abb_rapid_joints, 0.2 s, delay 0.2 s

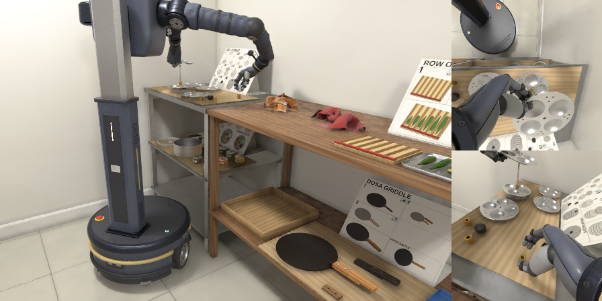R joints 50 77 -73 78 134 -68 -65, 412 -424 917, -34 25 -91, 60 80 0, 32, tips 15 23 124, 24 70 125, 7 70 125, -10 40 66, -21 39 60. L joints 88 -2 -99 111 64 -105 -69, 425 -40 1043, 90 12 -42, 43 -18 88, 0, tips 15 -41 124, 23 -53 125, 6 -52 125, -10 -43 56, -22 -42 51. Torso joints 769. Base. Camera -1332 -841 1168, 91 26 -33, 28 -96 2
T_ROB_R: MoveAbsJ [49.8,77.5,-73.4,77.7,134.2,-67.8,-64.5], vmax, fine, tool0;
T_ROB_R: g_MoveTo 32.1;
T_ROB_R: Set_thumb [15.1,23.1,124.2];
T_ROB_R: Set_index [23.5,70.3,125.0];
T_ROB_R: Set_middle [6.5,70.2,124.9];
T_ROB_R: Set_ring [-9.9,40.1,66.3];
T_ROB_R: Set_little [-21.1,38.7,59.8];
T_ROB_L: MoveAbsJ [87.8,-1.9,-98.6,111.0,64.2,-104.9,-69.4], vmax, fine, tool0;
T_ROB_L: g_MoveTo 0.0;
T_ROB_L: Set_thumb [15.0,-40.5,123.8];
T_ROB_L: Set_index [23.2,-52.8,125.0];
T_ROB_L: Set_middle [5.7,-51.9,124.8];
T_ROB_L: Set_ring [-10.2,-42.7,55.7];
T_ROB_L: Set_little [-21.9,-41.6,51.1];
Set_torso [768.8];
Set_base [0.0,0.0,0.0];

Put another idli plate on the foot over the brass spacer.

T_ROB_R: MoveAbsJ [47.2,74.8,-73.9,74.3,134.9,-66.2,-67.7], vmax, fine, tool0;
T_ROB_R: g_MoveTo 32.7;
T_ROB_R: Set_thumb [15.2,23.0,124.2];
T_ROB_R: Set_index [23.5,70.7,125.0];
T_ROB_R: Set_ring [-9.9,40.2,65.7];
T_ROB_R: Set_little [-20.8,38.7,59.8];
T_ROB_L: MoveAbsJ [89.1,-1.3,-101.4,112.1,63.1,-100.2,-65.7], vmax, fine, tool0;
T_ROB_L: g_MoveTo 0.3;
T_ROB_L: Set_thumb [19.3,-77.3,102.4];
T_ROB_L: Set_index [19.1,-33.5,115.2];
T_ROB_L: Set_middle [4.5,-35.6,115.0];
T_ROB_L: Set_ring [-10.4,-43.0,55.3];
T_ROB_L: Set_little [-21.4,-41.3,51.6];
